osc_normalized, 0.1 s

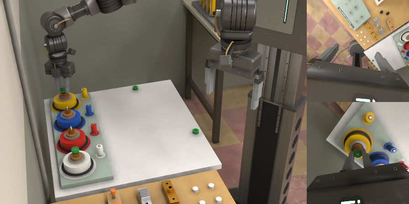R 414 -704 101, 0 1 -100, -35 94 0, 24. L 604 142 467, 0 0 -100, 0 -100 0, 110. Base. Camera 1431 542 1041, -66 -51 -54, -60 80 -3

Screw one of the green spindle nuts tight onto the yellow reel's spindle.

[0.002, 0.002, -0.001, -0.002, 0.000, -0.316, 0.78, 0.000, 0.000, 0.000, 0.000, 0.000, 0.000, -1.00, 0.000, 0.000, 0.000]
